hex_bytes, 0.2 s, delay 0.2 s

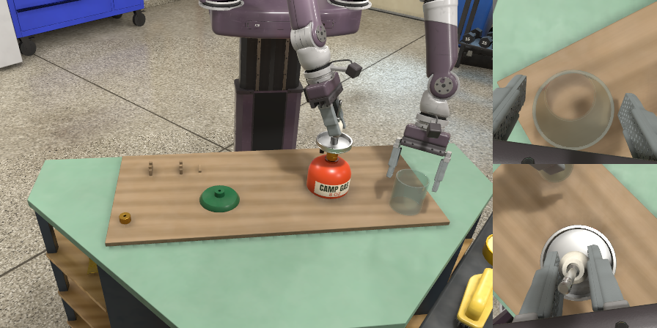R 229 521 938, 37 91 -20, -46 0 -89, 27. L 408 611 859, -18 94 -30, -87 0 50, 94. Base. Camera 711, 1 56 83, 100 -3 0

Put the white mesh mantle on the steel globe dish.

80080080080080080084F7CC7FF899800800800000800800800
